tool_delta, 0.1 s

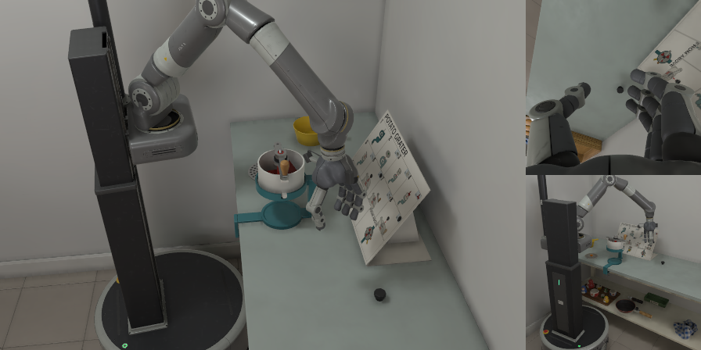R 157 988 1153, 6 99 -10, 79 1 61, 65, tips 0 -52 176, 30 37 178, 0 36 178, -30 36 178. Base. Camera 1212, -2 60 80, 100 3 0

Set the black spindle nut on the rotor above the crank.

R461508539498495492487t500512500i500497500m500497500r500497500 B500500500
